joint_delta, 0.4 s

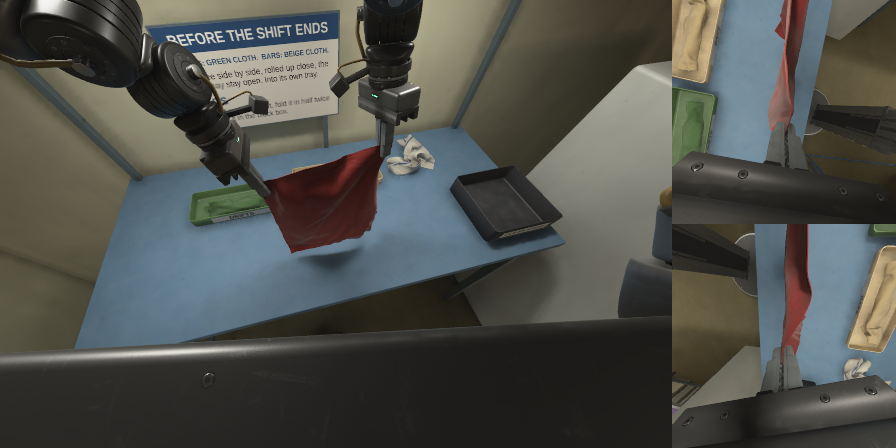R joints 130 7 -123 94 -69 47 53, 492 -120 366, -17 -10 -98, 87 45 -19, 2. L joints 125 33 -115 123 -48 25 108, 432 129 326, -7 -33 -94, -98 -18 13, 2. Torso joints 838. Base. Head -3 57. Camera 120 -3 671, 54 -3 -84, -5 -100 0

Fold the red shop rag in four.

R451611559560521467664503 L525449499454456599497501 B500500500
